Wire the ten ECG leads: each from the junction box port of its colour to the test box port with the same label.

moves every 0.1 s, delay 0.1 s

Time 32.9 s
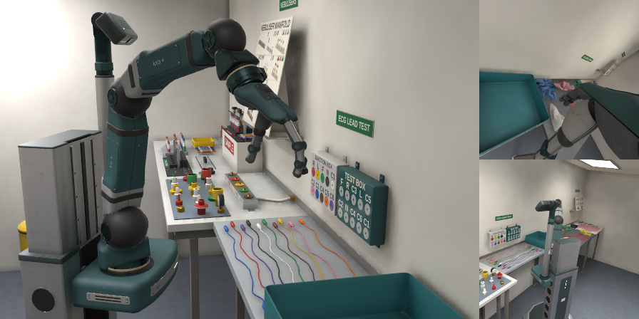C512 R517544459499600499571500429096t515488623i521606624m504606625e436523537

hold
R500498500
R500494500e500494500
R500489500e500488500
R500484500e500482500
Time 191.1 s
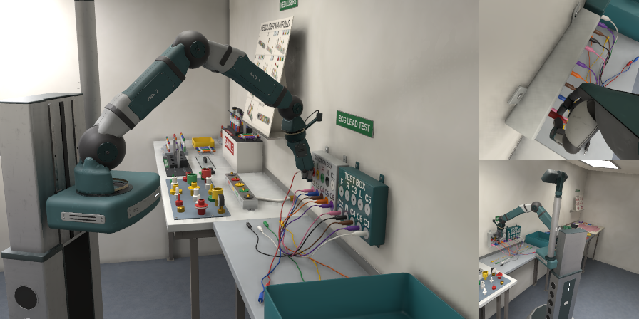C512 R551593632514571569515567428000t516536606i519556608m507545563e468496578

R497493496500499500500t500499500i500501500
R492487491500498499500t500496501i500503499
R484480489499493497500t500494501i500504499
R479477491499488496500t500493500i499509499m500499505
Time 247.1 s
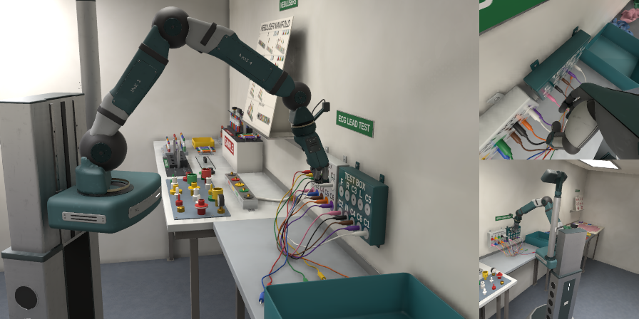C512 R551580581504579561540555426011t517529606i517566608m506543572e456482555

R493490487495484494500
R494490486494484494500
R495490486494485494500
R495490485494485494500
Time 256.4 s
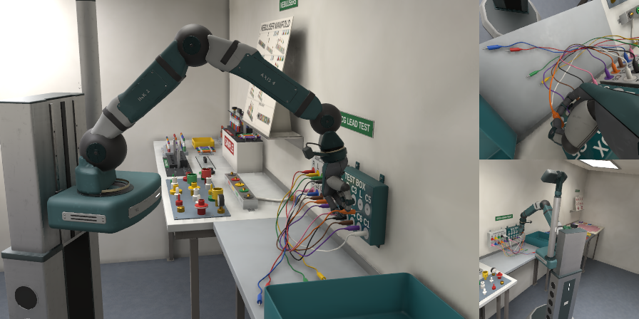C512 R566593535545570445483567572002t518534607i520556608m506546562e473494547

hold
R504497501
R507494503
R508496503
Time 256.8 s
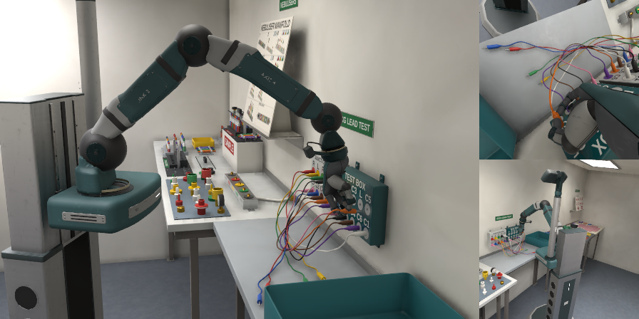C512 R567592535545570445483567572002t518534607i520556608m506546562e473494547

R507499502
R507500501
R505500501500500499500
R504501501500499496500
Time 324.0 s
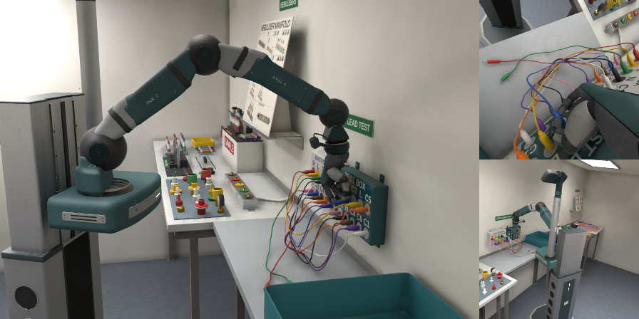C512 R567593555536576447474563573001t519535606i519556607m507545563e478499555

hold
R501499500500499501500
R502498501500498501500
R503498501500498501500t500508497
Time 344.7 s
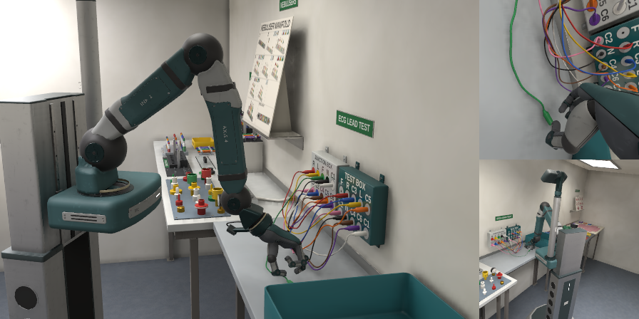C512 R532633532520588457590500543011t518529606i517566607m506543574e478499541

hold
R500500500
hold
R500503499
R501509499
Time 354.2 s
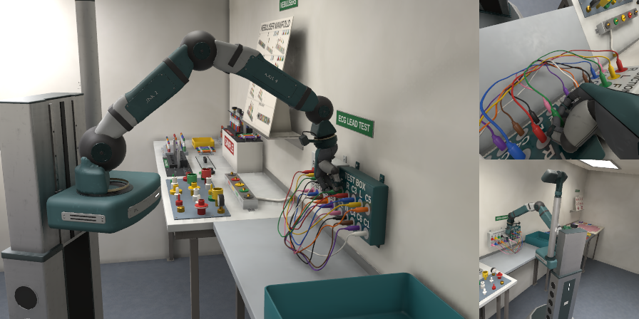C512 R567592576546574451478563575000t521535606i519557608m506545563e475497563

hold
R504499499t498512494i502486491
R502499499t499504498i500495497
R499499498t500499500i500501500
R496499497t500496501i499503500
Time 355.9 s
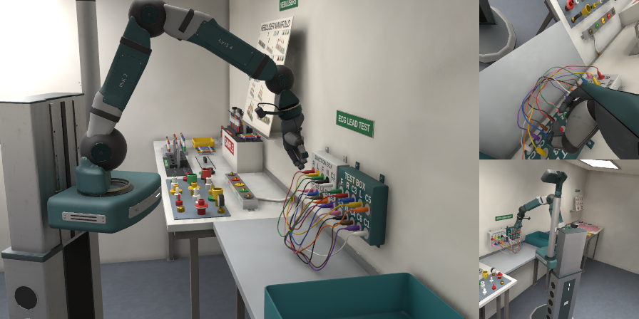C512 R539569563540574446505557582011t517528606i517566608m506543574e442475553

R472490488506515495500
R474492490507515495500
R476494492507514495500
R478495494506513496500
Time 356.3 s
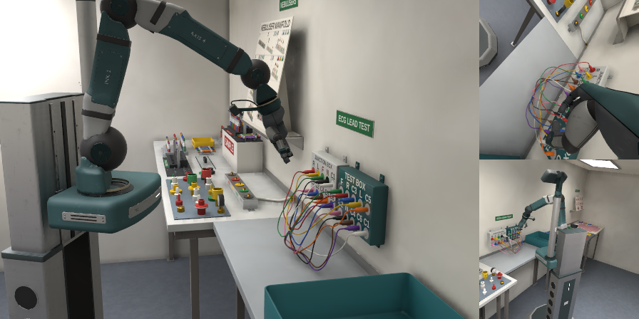C512 R528566559534577446527547584011t517528606i517566608m506543574e427472550

R483497495505510497500
R488498497504507498500
R494499498502504499500
R498500499
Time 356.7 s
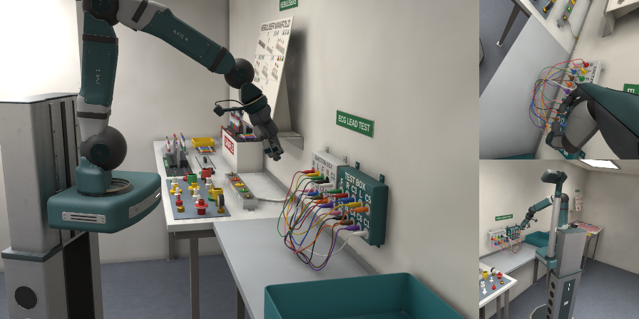C512 R522565557531579447538541583011t517528606i517566608m506543574e420471549

hold
R500500500
hold
hold
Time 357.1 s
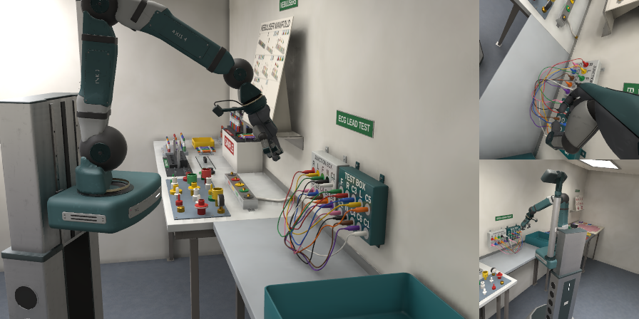C512 R522565557531579446538541583011t517528606i517566608m506543574e420471549

hold
hold
hold
hold
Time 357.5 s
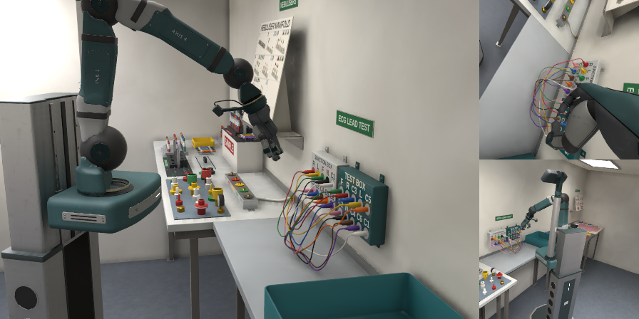C512 R522565557531579446538541583011t517528606i517566608m506543574e420471549

hold
hold
hold
hold
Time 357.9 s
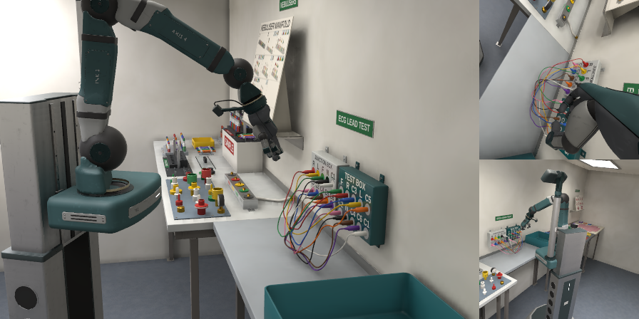C512 R522565557531579446538541583011t517528606i517566608m506543574e420471549

done
